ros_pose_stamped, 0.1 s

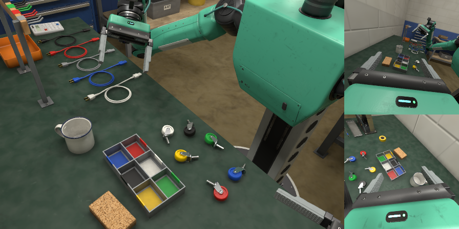R 504 -215 1061, 49 65 -59, 87 -38 32, 110. L 518 293 1063, 27 -96 -7, -96 -28 4, 110. Camera 753 343 1455, -44 -58 -69, -83 56 5
right_pose: {position: {x: 0.5038, y: -0.2148, z: 1.0613}, orientation: {x: -0.703, y: -0.546, z: -0.440, w: 0.117}}
right_gripper: {position: 0.1100}
left_pose: {position: {x: 0.5177, y: 0.2935, z: 1.0630}, orientation: {x: 0.592, y: -0.430, z: 0.537, w: 0.420}}
left_gripper: {position: 0.1100}

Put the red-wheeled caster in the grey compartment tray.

right_pose: {position: {x: 0.4898, y: -0.1623, z: 1.0527}, orientation: {x: -0.689, y: -0.604, z: -0.391, w: 0.083}}
left_pose: {position: {x: 0.5178, y: 0.2937, z: 1.0629}, orientation: {x: 0.592, y: -0.430, z: 0.537, w: 0.420}}
